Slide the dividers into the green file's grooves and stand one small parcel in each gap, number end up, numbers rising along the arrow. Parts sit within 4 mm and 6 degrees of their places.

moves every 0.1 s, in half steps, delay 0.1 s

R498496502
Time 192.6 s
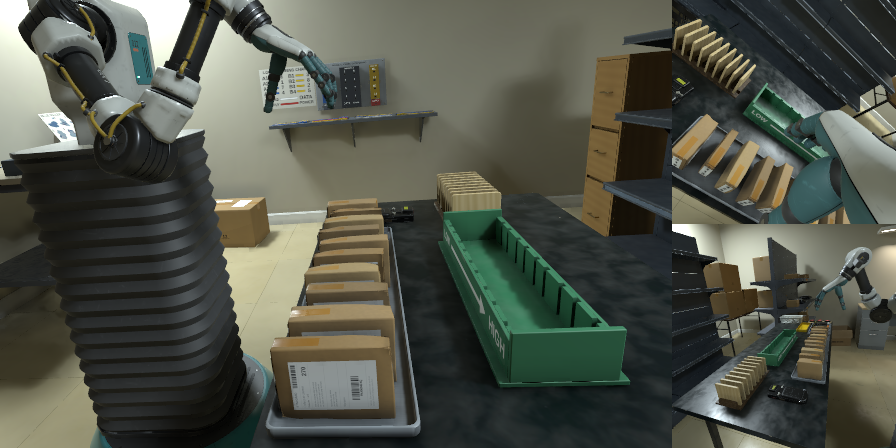C518 R479504453500600500600500496096t515488623i521606624m504606625r487607622l472604602e414515421

hold
Ri501500500r500489501l500498501
Ri502500500m501500500r500458494l502476507
Rm502500500r502436467l506446496
Rm502500500r503447447l507438468
Ri501500500r502475452l504460454
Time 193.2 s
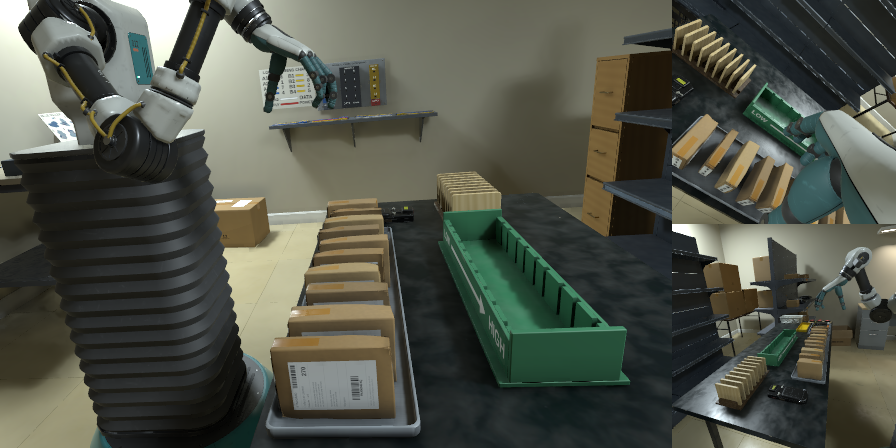C518 R479504453500600500600500496096t515488623i523605624m505606625r488565615l474579609e414514421

Rl502486464
hold
Rr500500498l501500497
R498490504r500500499l501500498
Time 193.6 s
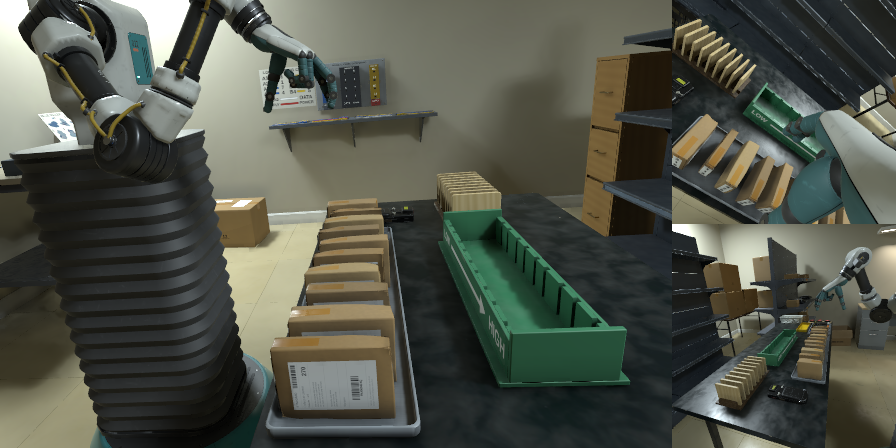C518 R479504453500600500600500496096t515488623i524605624m506606625r490540567l478538564e414514421

R498476504l501500498e496480498
R498460504e492462498
R498452502l500500498e488452500
R498464504e488462500
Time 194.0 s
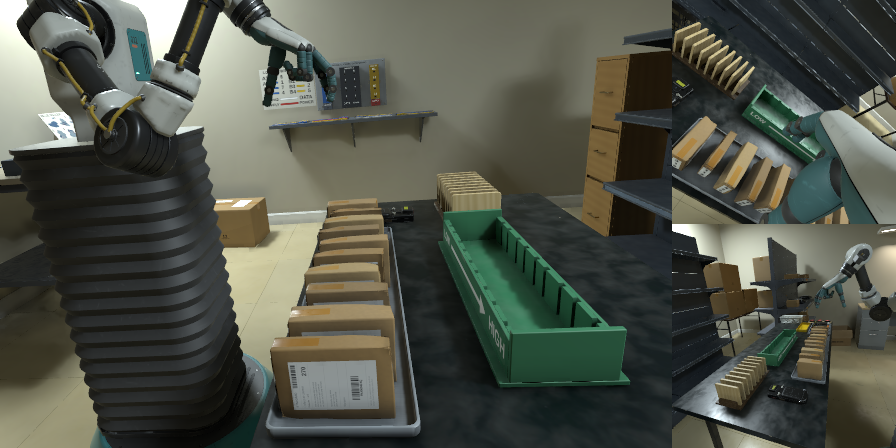C518 R479499453500600500600500496096t515488623i524605624m506606625r490540567l479538562e415511422

R498482504e490480498
Rl500501499
hold
R500496502
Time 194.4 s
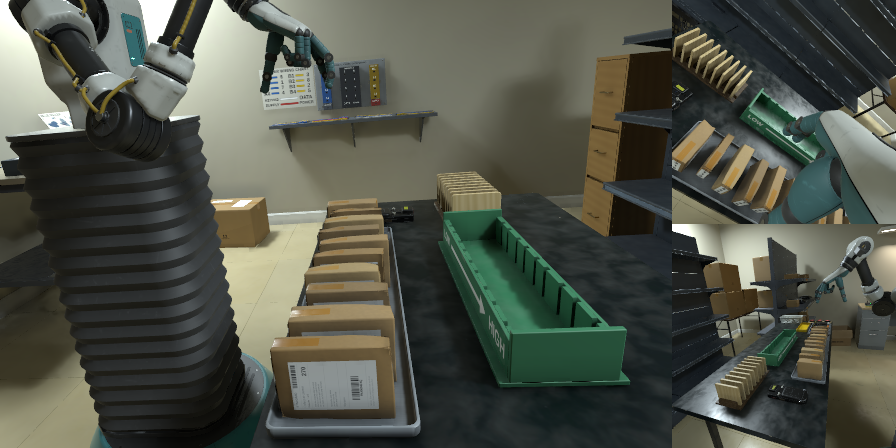C518 R478495453500600500600500496096t515488623i524605624m506606625r490540566l479538560e413506422

hold
hold
B501499501
B504492508
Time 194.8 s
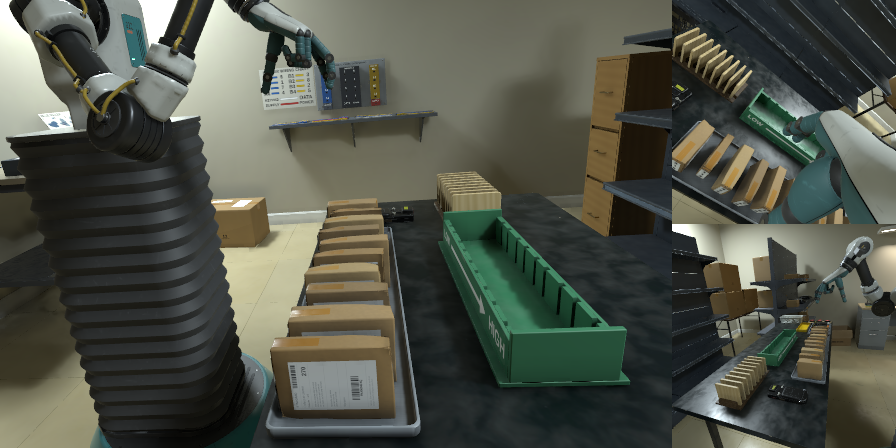C518 R479495453500600500600500496096t515488623i524605624m506606625r490540566l478539560e413506422

B510482520
B517470533
B522461543
B527453552
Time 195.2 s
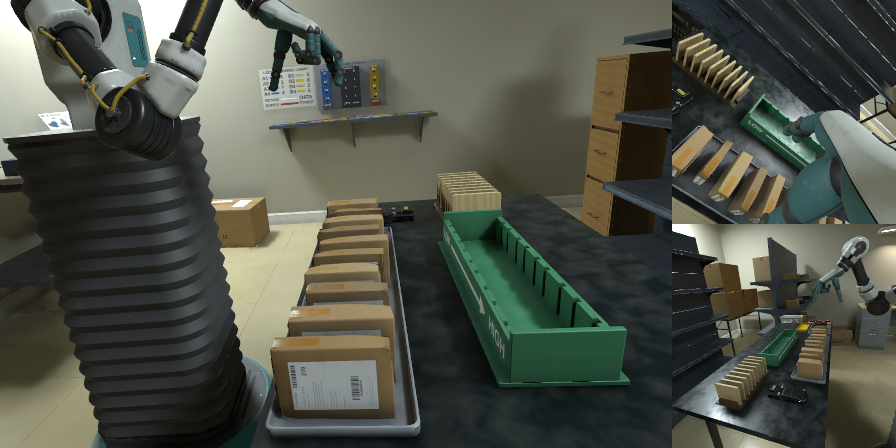C518 R484494453500600500600500501096t515488623i524605624m506606625r490540566l478539560e422506417

B531448557
B533446559
B532447560
B530450557
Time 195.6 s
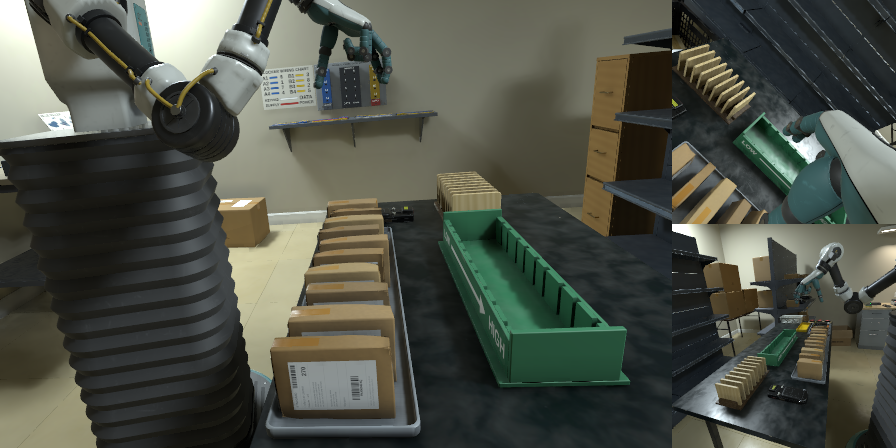C518 R506495450500600500598500518096t515488623i524605624m506606625r490540566l478539560e450506406

B527455551
B523462543
B517471533
B510481521
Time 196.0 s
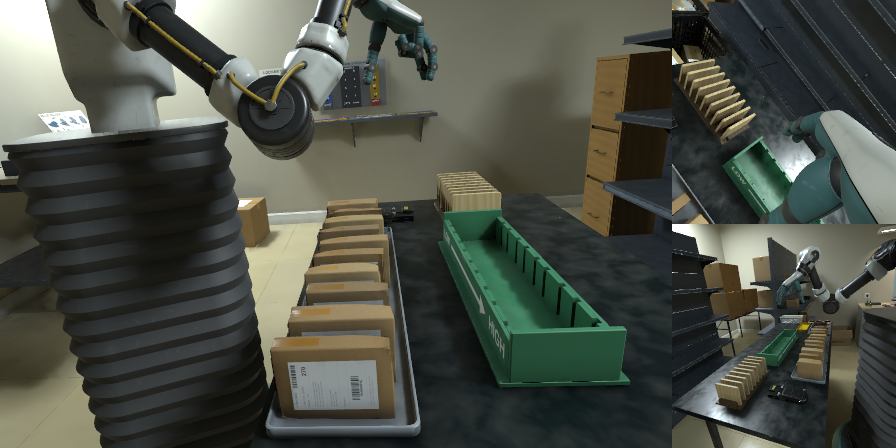C518 R526495453500600500594500533096t515488623i524605624m506606625r490540566l478539560e477506402

hold
hold
hold
hold
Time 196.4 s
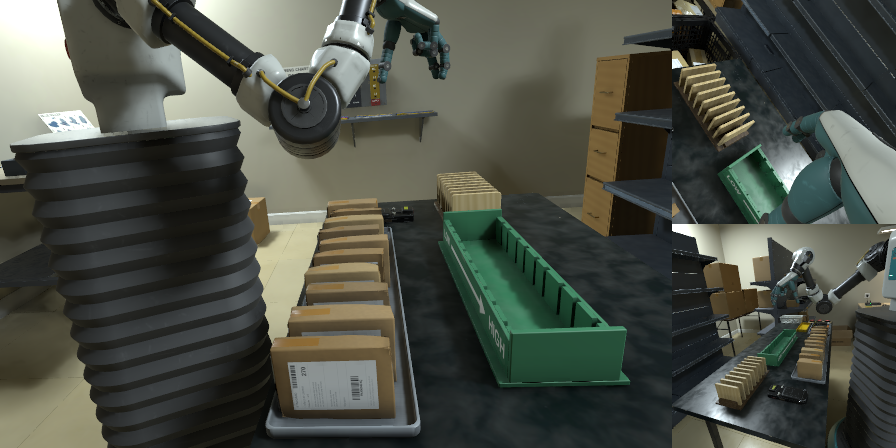C518 R530495454500600500593500537096t515488623i524605624m506606625r490540566l478539560e484506401

hold
hold
hold
hold
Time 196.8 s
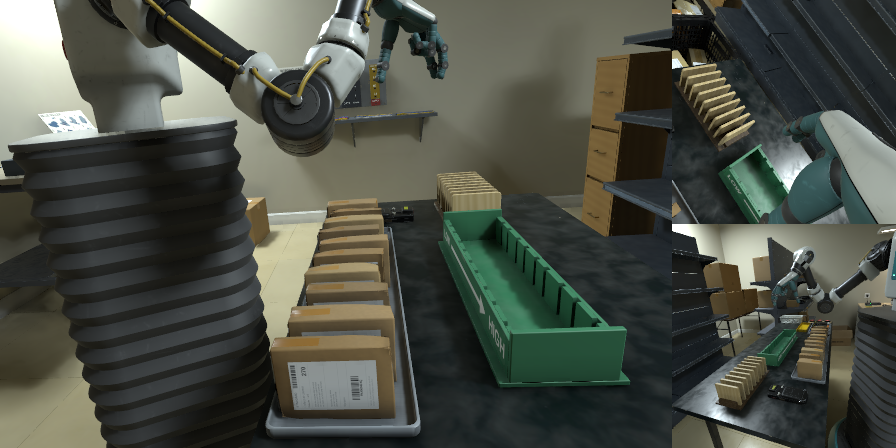C518 R530495454500600500593500537096t515488623i524605624m506606625r490540566l478539560e483506400

hold
R496496502
R498498502
R500498502502502500500
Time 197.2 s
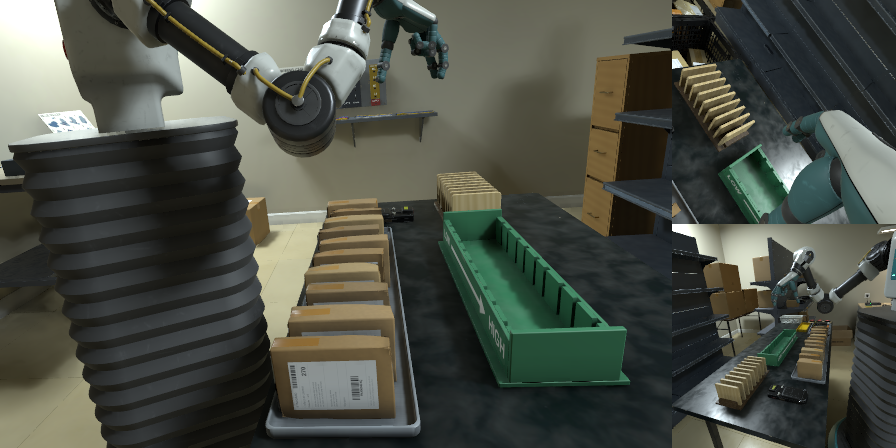C518 R530495454500600500593500537096t515488623i524605624m506606625r490540566l478539560e483506400

R500498504504504502500
R500498506506508502500
R502498510510510502500
R504498512512512502500
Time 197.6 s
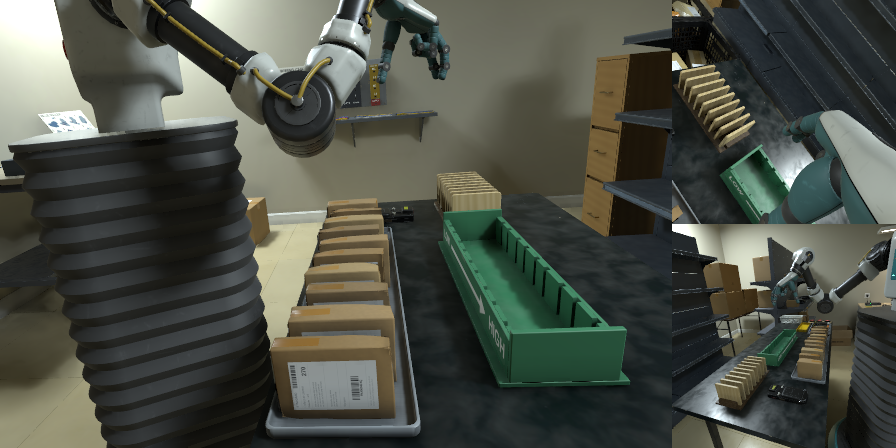C518 R531496455499600503594500534096t515488623i524605624m506606625r490540566l478539560e483506400

R504498512514514504500
R506498514516518504500
R508498516518520507500
R508498516520522507500
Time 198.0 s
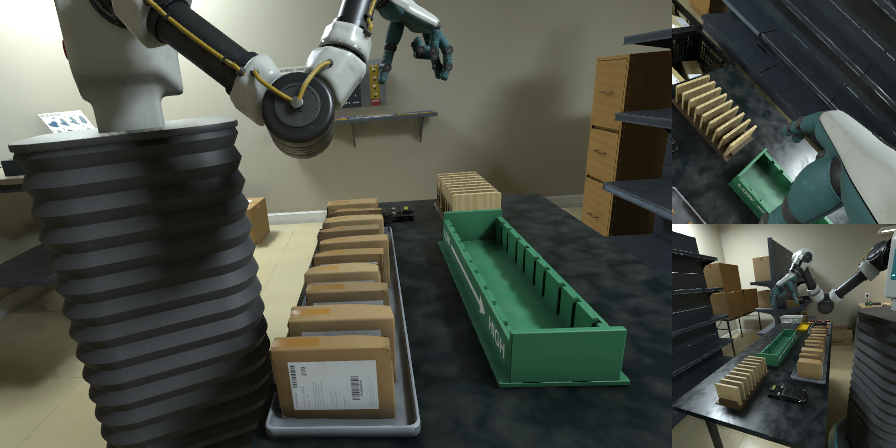C518 R532496457497599512597500524096t515488623i524605624m506606625r490540566l478539560e483506400

R509498518522524507500
R511500520526528509500
R511500520528530509500
R513498520530532511500
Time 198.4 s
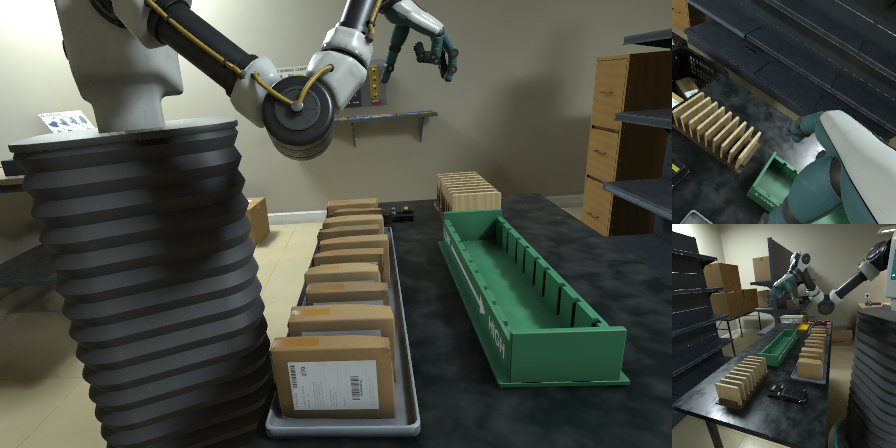C518 R534496462495596528600503508096t515488623i524605624m506606625r490540566l478539560e482507402

R515498522530532511500
R517498523532534513500
R519498523534536513500
R521498521538538515500
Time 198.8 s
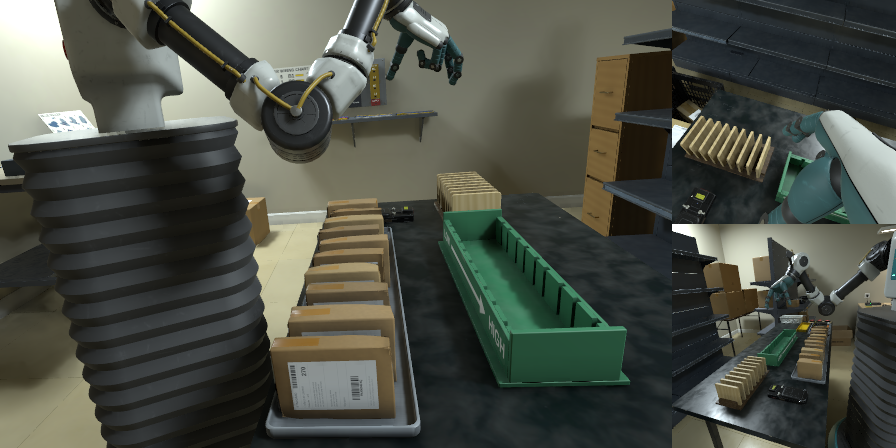C518 R538496467496587549598512487096t515488623i524605624m506606625r490540566l478539560e482509403

R521498521538540517500
R521498519540542517500
R523498519539544519500
R525500519541544519500
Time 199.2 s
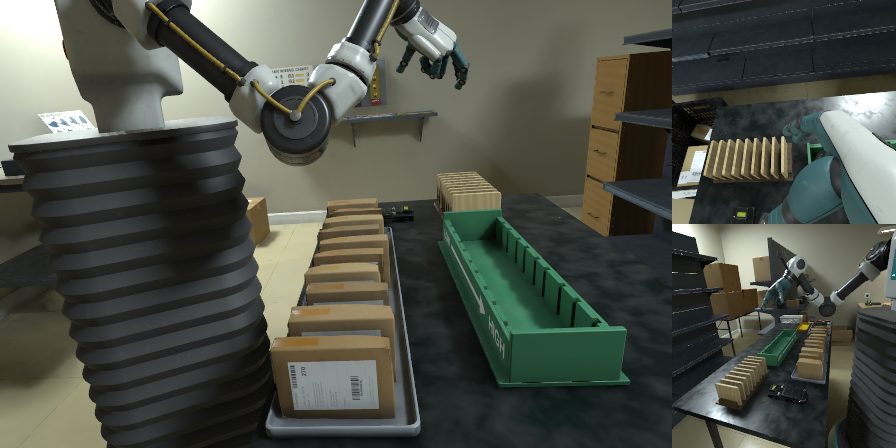C518 R543496471503571570589530466096t515488623i524605624m506606625r490540566l478539560e481510404

R526500517543544521500
R526502515543544521500
R526504513543546523500
R526504511545546525500
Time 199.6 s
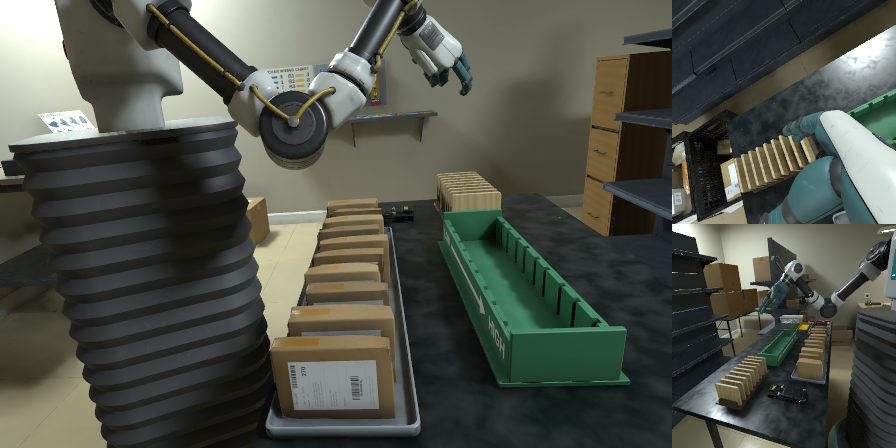C518 R549496475518549585570555454096t515488623i524605624m506606625r490540566l478539560e479512406

R526506507547546525500
R526508507547546527500
R526512505547548527500
R524512505547548529500
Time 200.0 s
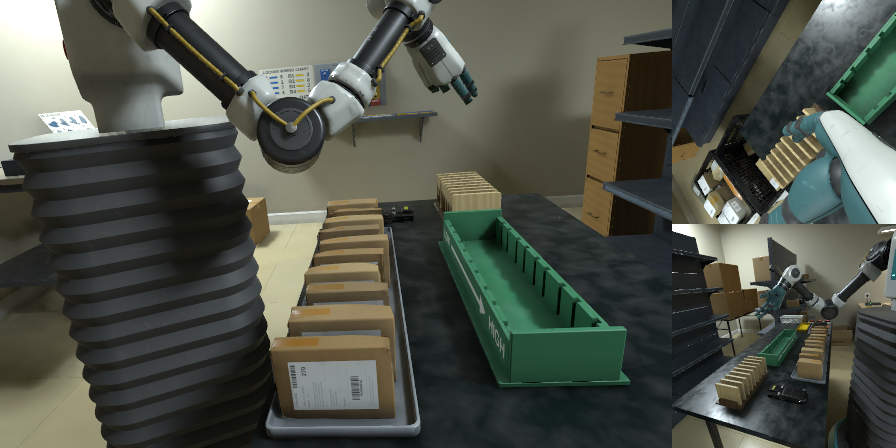C518 R556497477540526588542580458096t515488623i524605624m506606625r490540566l478539560e478514408

R522514503547548529500
R522516501547546529500
R520520501547546531500
R516522500547544531500
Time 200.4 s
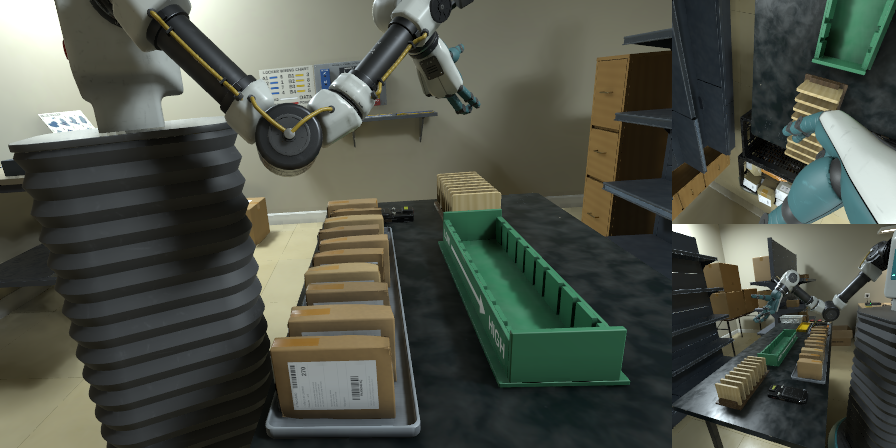C518 R563499477564509576511597479096t515488623i524605624m506606625r490540566l478539560e476516410

R514524500547544531500
R514524500547544531500
R512524500547544531500
R510526500545542531500
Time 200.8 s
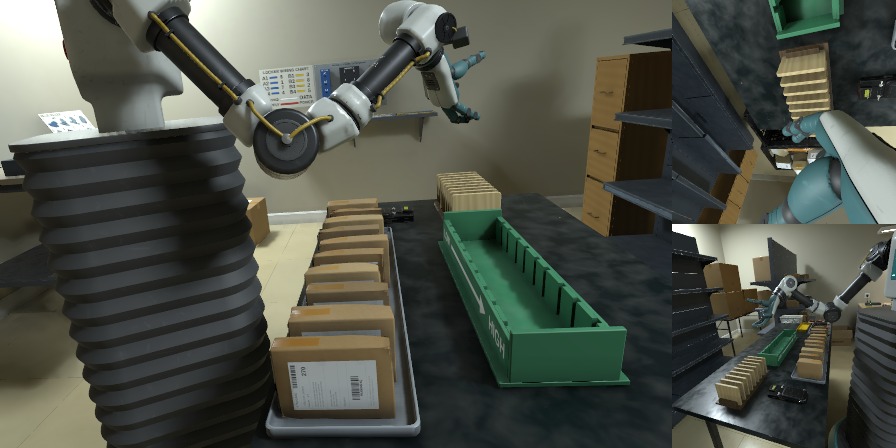C518 R567505476583504555487598512096t515488623i524605624m506606625r490540566l478539560e475517412

R506528502543540529500
R504528502543540529500
R502530504543538529500
R502528504541536529500
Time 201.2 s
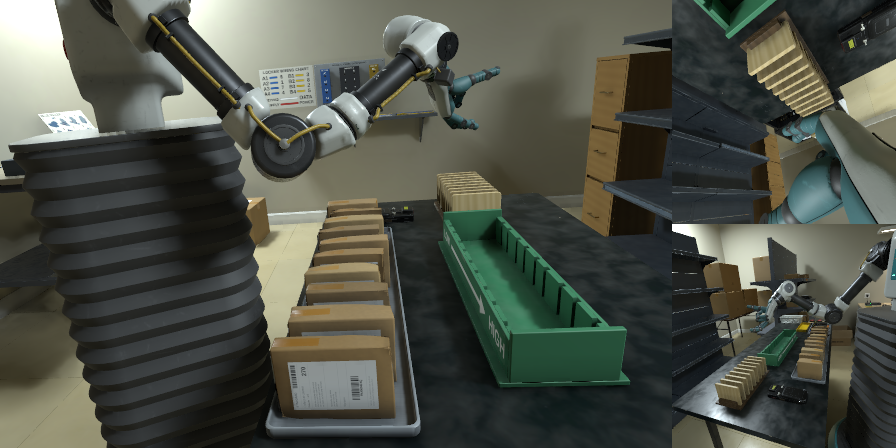C518 R570511475594511531475585547096t515488623i524605624m506606625r490540566l478539560e473519414

R500528506541534529500
R498526506539534527500
R498526508537532527500
R498524508535530525500
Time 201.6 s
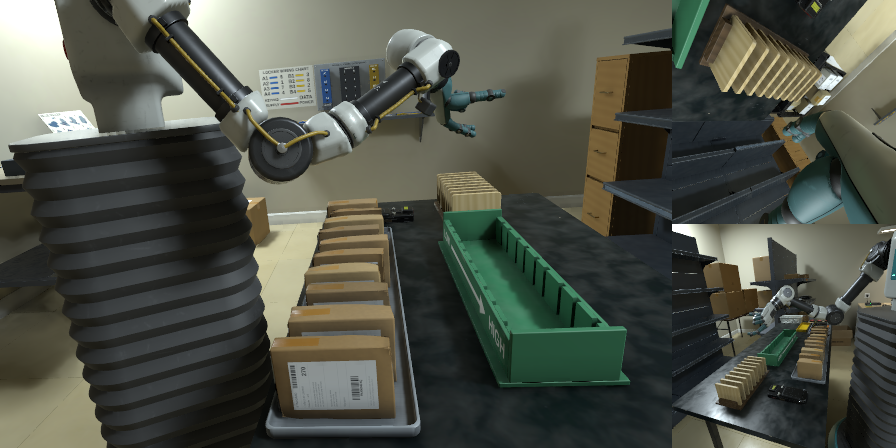C518 R571518475596524512475562574096t515488623i524605624m506606625r490540566l478539560e471520416

R496524508535528525500
R494522508533526523500
R494520508529524521500
R494518510527524519500
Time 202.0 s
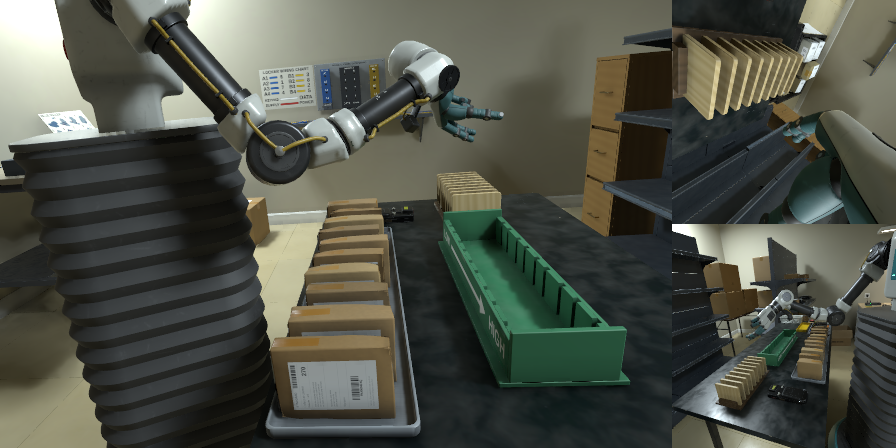C518 R570524476592540501483537591096t515488623i524605624m506606625r490540566l478539560e470521417

R496516510525522519500
R496516510524518517500
R496512508522516515500
R494510508520516515500
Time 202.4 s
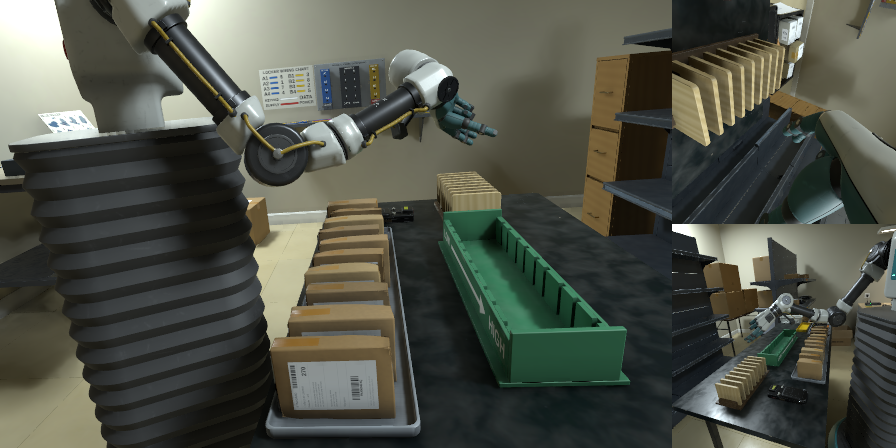C518 R569529478585553496493518598096t515488623i524605624m506606625r490540566l478539560e469522419

R494508508518514513500
R496506506514512510500
R496506506512510508500
R496502506510508506500
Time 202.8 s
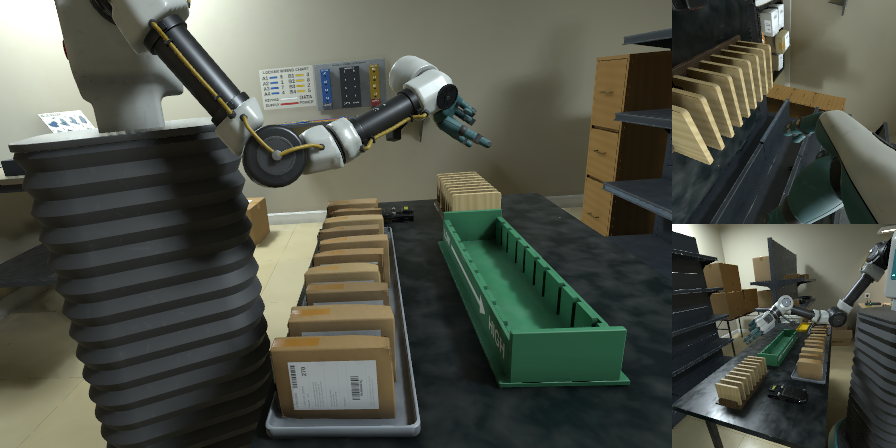C518 R569532479579561495502506600096t515488623i524605624m506606625r490540566l478539560e468522419

R496502504508504504500
R498500502504502502500
R498498502502502500500
hold
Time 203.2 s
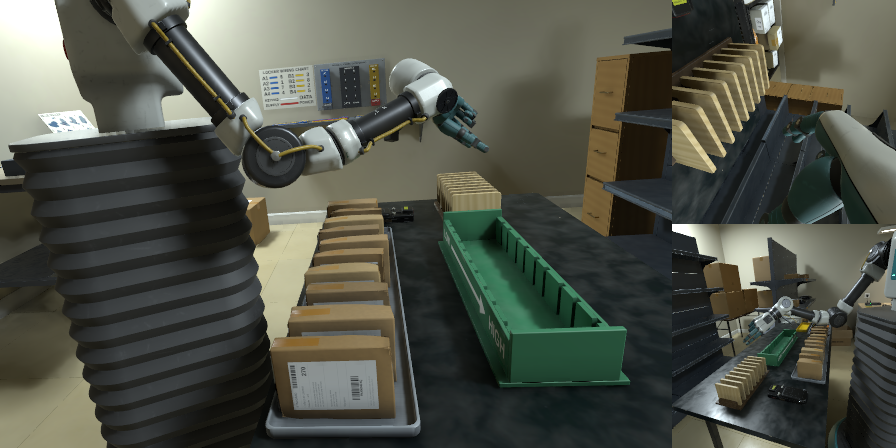C518 R568533479576564495506500600096t515488623i524605624m506606625r490540566l478539560e468522419

R496496502500500500500
hold
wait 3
R496494502
R496492502
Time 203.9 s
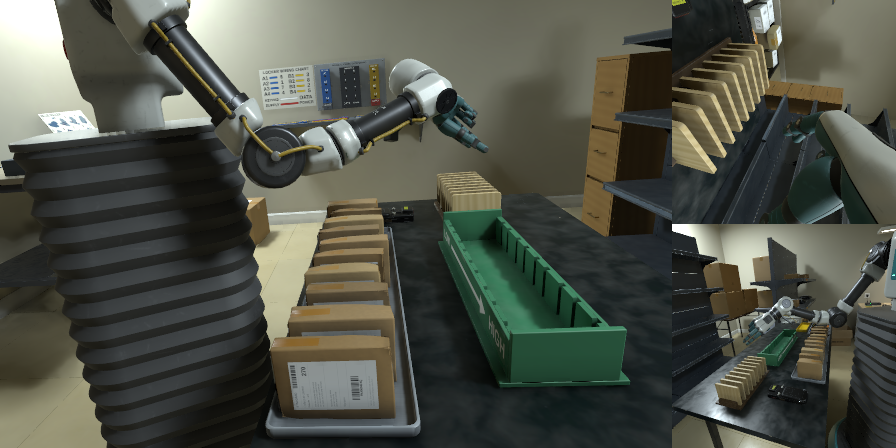C518 R568533479576564495507500600096t515488623i524605624m506606625r490540566l478539560e468523419

hold
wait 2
R498500502t500510501i500486501m500489500
R498508500t500512501i500485501m500488500
R498524500500500506500t500512501i500487500m500488500
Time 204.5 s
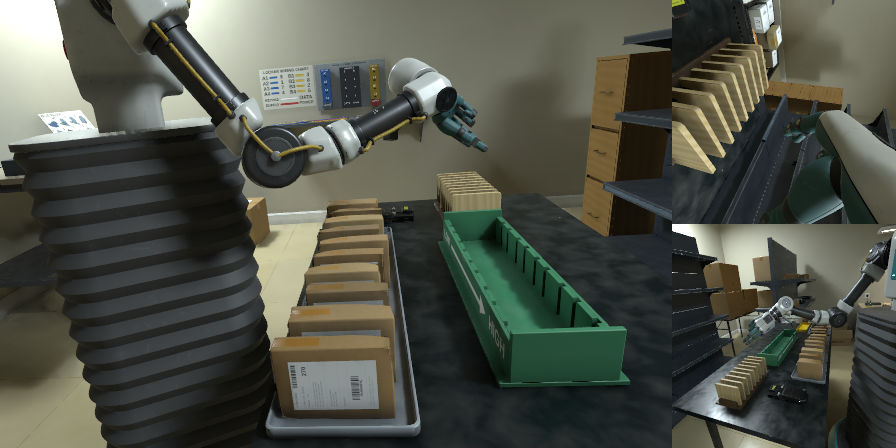C518 R568533480576564495507500600096t515489624i524602625m506604625r490540566l478539560e468523420

R498538500502500514500t500512500i500489500m500488500
R500540502501500524500t500513500i500488500m500488500
R502534500503500532500t500512500i500488500m500488500
R502528500503500536500t500512500i500489500m500488500
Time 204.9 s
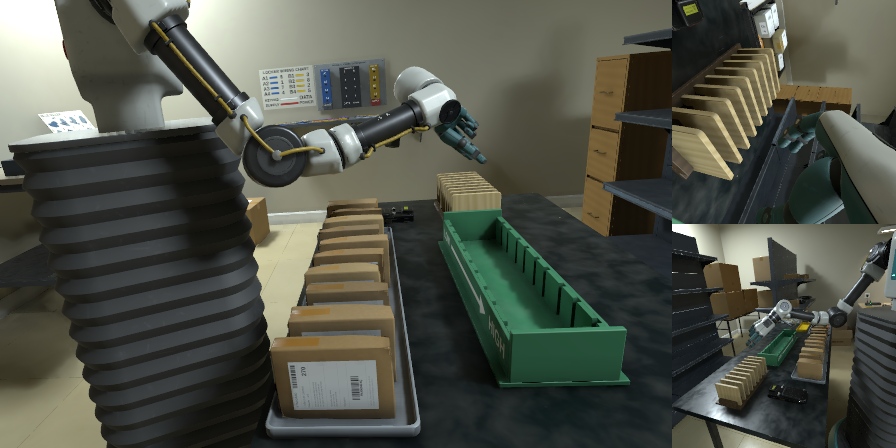C518 R568540479570571495507500600065t515506624i524584626m506587625r490540566l478539560e469522420

R502528500503500536500t500511500i500488500m500488500
R502532500503500534500t500510500i500488500m500488500
R500536500503500532500t500509500i500488500m500488500
R498536500501500520500t500510500i500494500m500489500
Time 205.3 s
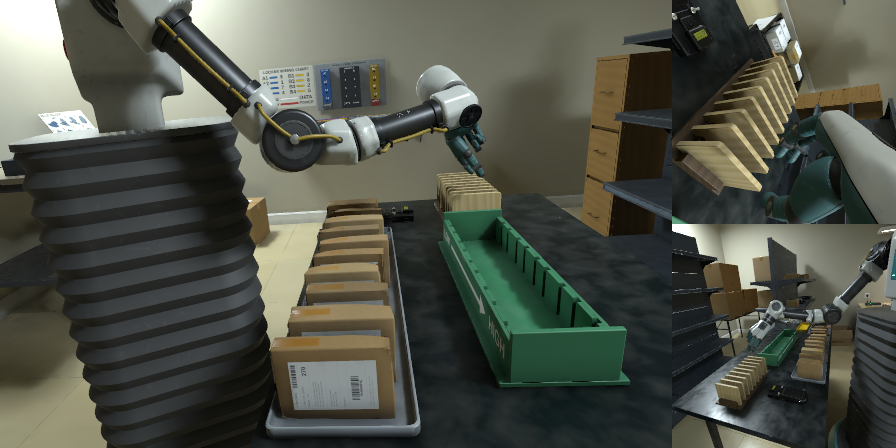C518 R568548479550586497507500600037t515520624i524569626m506573625r490540566l478539560e476516423

R498530502t500510500i500495500m500495500
R496516502t500500499
R496504502500500500500t501510497i499493498m500494498r500500498l501500499
Rt500503500i500499500m500498500r500500499
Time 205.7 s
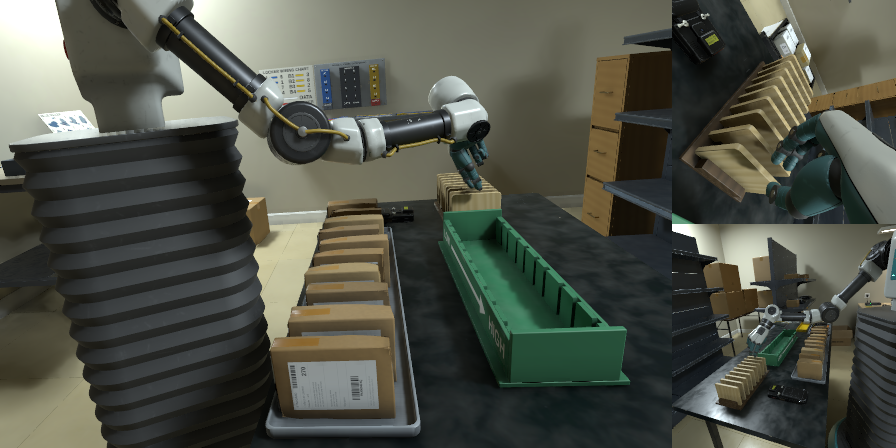C518 R568555479542591497507500600019t515529624i524562626m506564626r490540566l478539560e479515424

Rt501512497i499495498m500494497r500500499
Rt502522492i499490496m500490495r500500497l500500498
R498502498502500500500t499497501i500503501m500502501r500500501l500500501
R500514494508502498500t499491503i501507502l500500501
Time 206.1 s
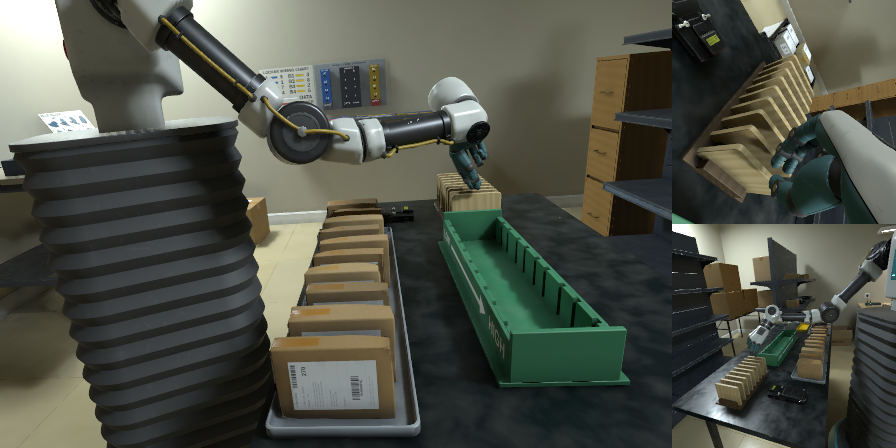C518 R568555479542591497507500600001t516541621i523555623m506557623r490540565l479539559e479514424

R500524490510502498500t499488504
R498526492t500494502
R498518498t500504501i500495500m500495500
R498510502i500495500
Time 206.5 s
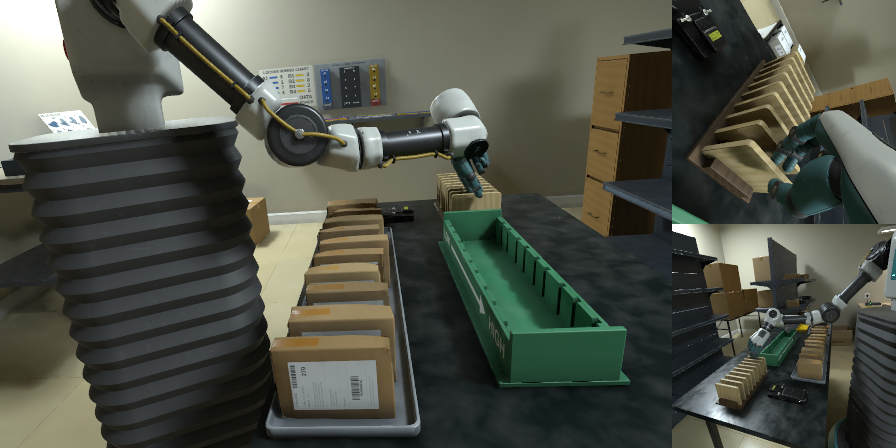C518 R568559478542591502507495600015t515533624i524562625m506562625r490540566l479539560e478515422

R498502504t500506500i500495500m500494500
R498498504t500506500i500494500m500495500
Rt500501500m500499500
Rt500504498i500498499m500498498
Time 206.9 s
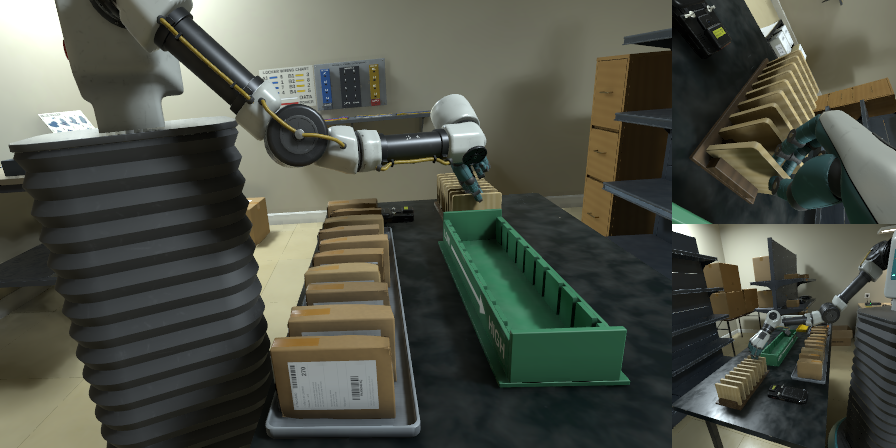C518 R568561478543590502507495600006t515536625i524557626m506557626r490540566l479539560e478515423

Rt501511496i499497498m500496497r500500498l500500499
R498494500t502517494i498495497m500494497r500500497l501500497
R498480502t502517494i498494497m500493497
R498462500i498493497r500500497
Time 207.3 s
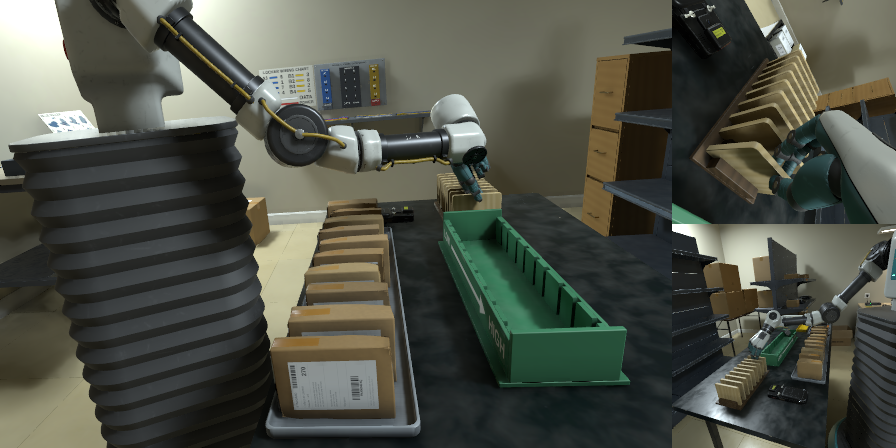C518 R569561478542591502507495600004t515537624i524556625m506556625r490540565l479539559e478515423

R496438496t502515495r500500497l501500497
R496420488
R495416472r500500497
R491422454r500501497l500500498
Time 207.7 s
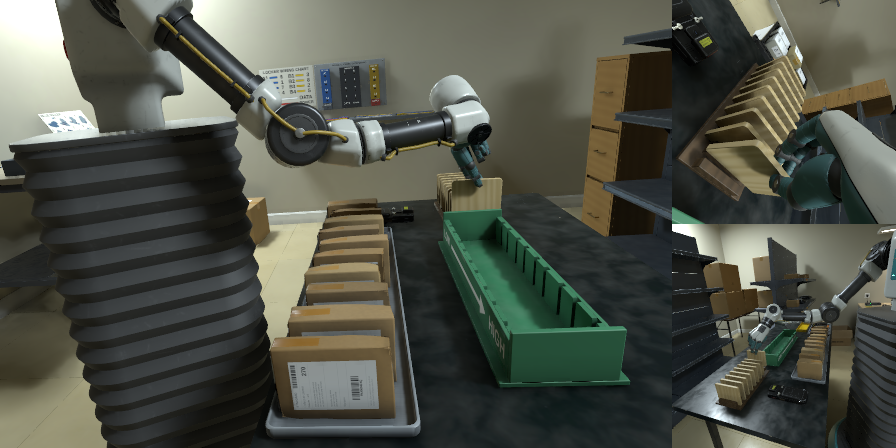C518 R568551477543590502507495600003t515538624i523556625m507556625r490540561l479539555e478515421

R488436430
R486452414
R485470398t501514495r500501498l500501498
R483482389498498500500
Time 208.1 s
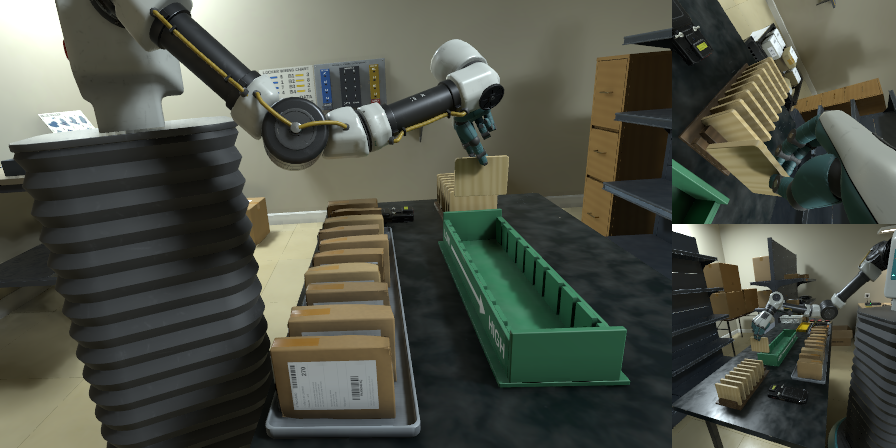C518 R567538464543590502507495600003t515538624i523556625m507556625r490541559l479539553e479513409

R481492387
R481498387r500501499l500501499
R483502385
R483502385498500500500
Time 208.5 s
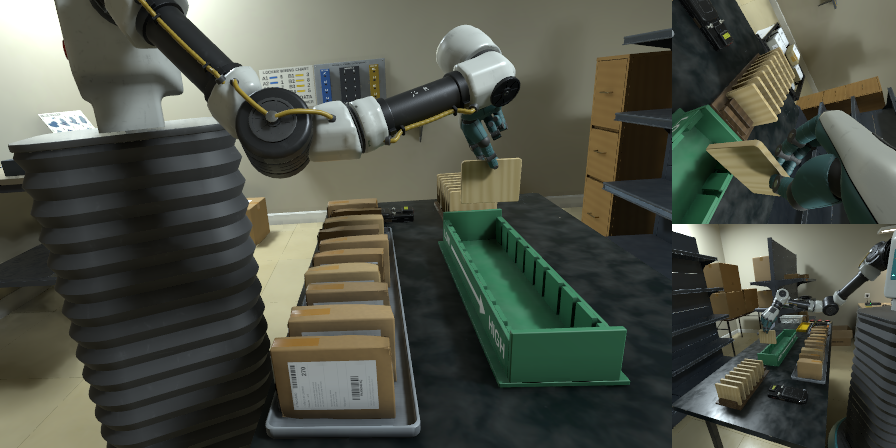C518 R564536441543590502506495600003t515538624i523556625m507556625r490541557l478540552e474510390

R481502385r499501499l500501500
R481502387
R481504385498500500500
R483502385
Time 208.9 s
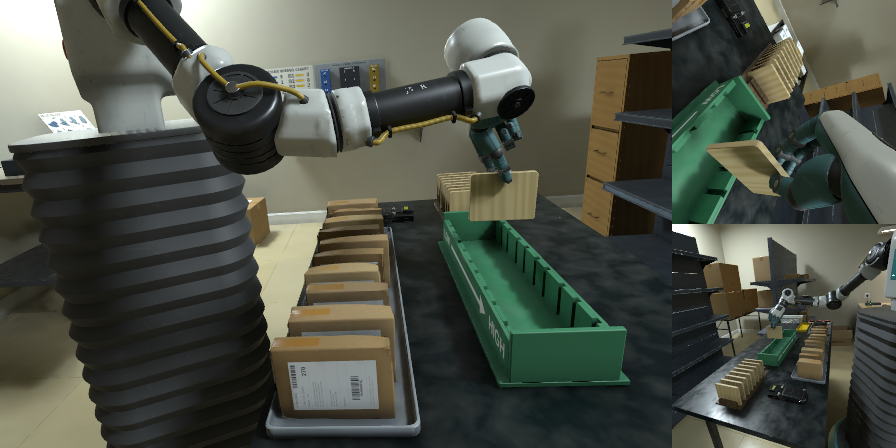C518 R561537417543590501506496600003t515538624i523556625m507556625r490543556l478542551e468503373

R483502385
R483502387498498500500
R481504387
R481504387
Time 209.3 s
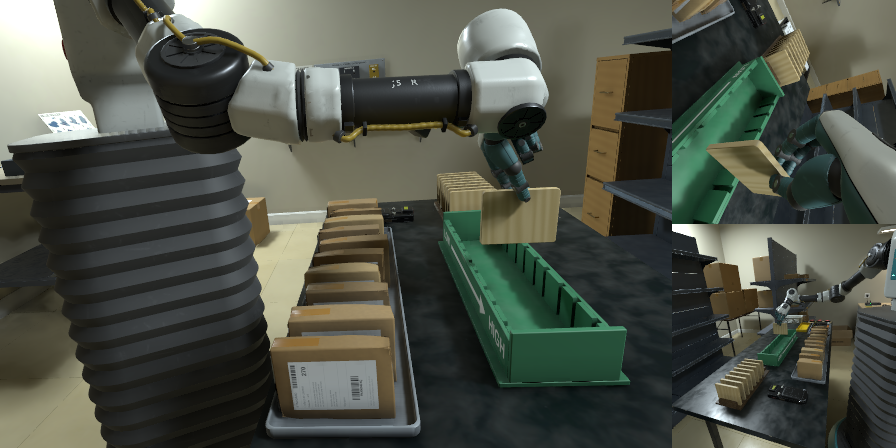C518 R558538394543590501506497600003t515538624i523556625m507556625r490543556l478542551e463494362

R483506387
R483508389
R485514404498500502500
R486518424
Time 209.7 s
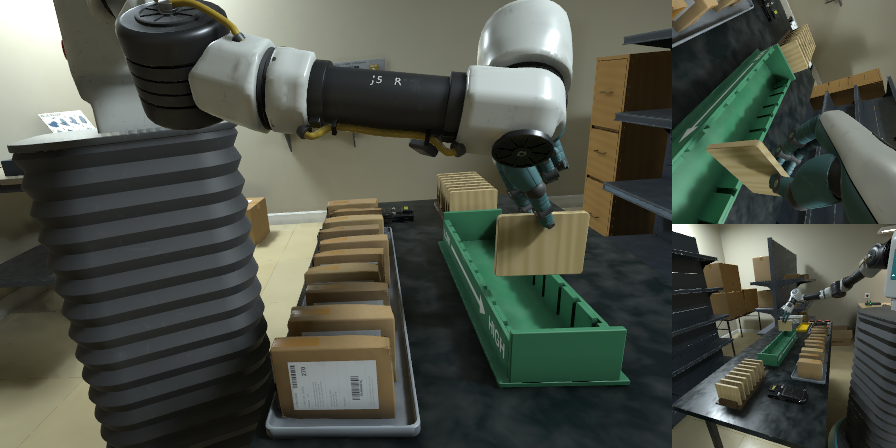C518 R555540370543590501505497600003t515538624i523556625m507556625r490543556l478542551e461488357

R491524458
R494526484
R496516502
hold
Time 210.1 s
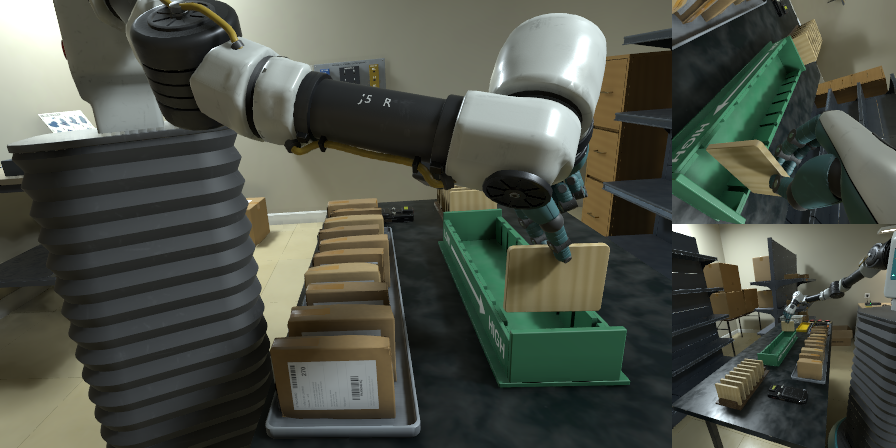C518 R554546359542591501505497600003t515538624i523556625m507556625r490543556l478542551e464489359

hold
R498496502
hold
hold
